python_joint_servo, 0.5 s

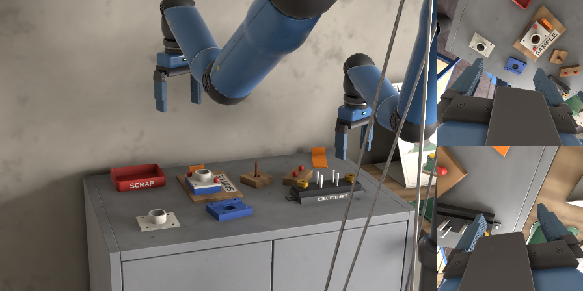R joints 30 13 92 0 -104 -30, 457 -432 980, 0 0 -100, 0 -100 0, 94. L joints -20 46 68 0 -114 20, 640 10 1157, 0 0 -100, 0 -100 0, 94. Torso joints 845. Base. Camera -641 1025 1639, 70 -63 -34, -66 -75 0
right.servo_j([0.518, 0.221, 1.598, 0.000, -1.819, -0.518])
right.gripper.move(0.094)
left.servo_j([-0.349, 0.811, 1.180, 0.000, -1.991, 0.349])
left.gripper.move(0.094)
torso.move(0.845)
base.move(0.000, 0.000, 0.000)

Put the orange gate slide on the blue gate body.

right.servo_j([0.518, 0.219, 1.602, 0.000, -1.820, -0.518])
left.servo_j([-0.349, 0.809, 1.184, 0.000, -1.993, 0.349])
base.move(0.014, -0.018, 0.018)
